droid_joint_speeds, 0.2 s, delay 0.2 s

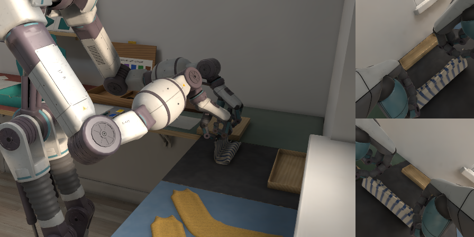R joints 41 13 -62 102 3 -89 64, 591 120 82, 0 1 -100, 100 -3 0, 0, tips 23 48 133, 28 64 135, 9 55 79. L joints 17 31 -10 105 38 -71 -5, 627 288 80, -1 0 -100, -93 38 1, 0, tips 24 -48 133, 28 -64 135, 9 -56 78. Torso joints 569. Base. Camera 648 -1210 622, -14 93 -33, 99 16 3

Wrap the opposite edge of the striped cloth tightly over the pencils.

[0.09, -0.02, 0.05, -0.30, 0.08, 0.23, -0.08, 1.00, 0.000, 0.000, 0.000, 0.000, 0.000, 0.000, 0.000, 0.000, 0.000, 0.21, -0.12, -0.11, -0.33, -0.07, 0.11, -0.10, 1.00, 0.000, 0.000, 0.000, 0.000, 0.000, 0.000, 0.000, 0.000, 0.000, 0.000, 0.000, 0.000, 0.00]
